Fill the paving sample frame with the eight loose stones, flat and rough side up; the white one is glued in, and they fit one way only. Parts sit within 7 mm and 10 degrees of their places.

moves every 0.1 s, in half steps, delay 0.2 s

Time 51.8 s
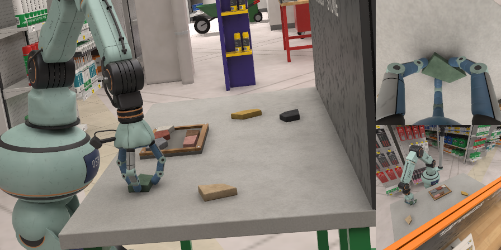C514 R458619598500600499520501598047t500468646i528515646m473515646e432499660

R500488500502500500500
R500476502502502500500
R503464512500510500500
R509456529500522500500
R516462556502542500500
R524472581502562500500
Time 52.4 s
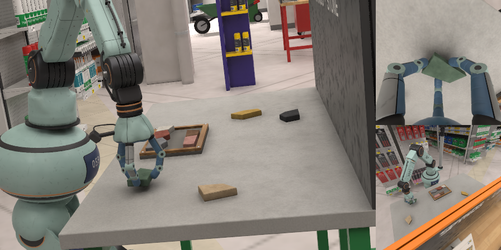C514 R459614599500600500523500597047t500468646i528516646m473515646e431497662

R531484606500580500500
R534494620500592500500
R535498626502596498500
R537498627504598498500
R537498629504598498500
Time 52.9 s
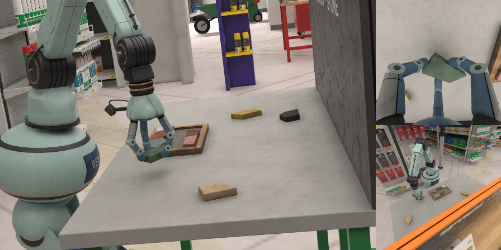C514 R466608623500600499576501565047t500468646i528516646m473515646e432486678

R537500627502598498500i488496496m511496496
R537500627502598500500
R537498629504598500500
R539498629504600498500
R537498627502598498500
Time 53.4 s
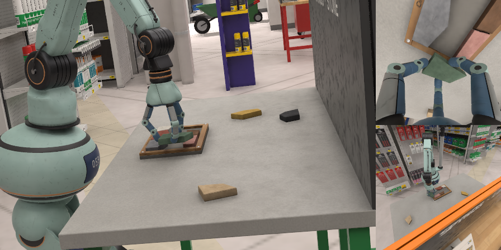C514 R476608658500600499597500478047t500469646i528516646m472516646e432479696

R537502629502598498500
R537504625504594498500
R535506612504584498500m512497496
R528508593504572498500
R519508564502552498500
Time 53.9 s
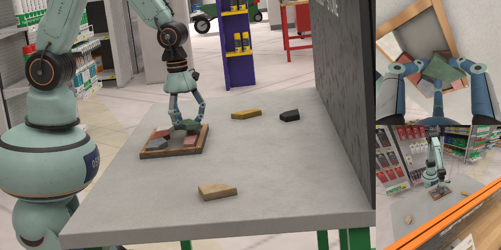C514 R486608693500600499540499408047t500469646i528516646m472516646e434478709

R512506539502532500500
R506502519502514500500
hold
hold
Rt500505498i487496496m512496496
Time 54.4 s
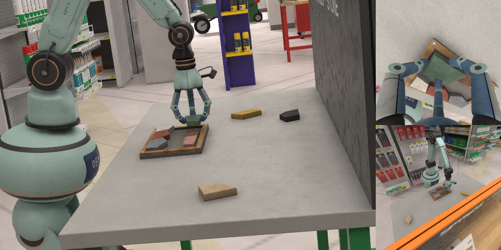C514 R491610709500600500499500400047t500469646i528516646m473516646e437479713

hold
R496502498
R494504497
R496506498
R498508500
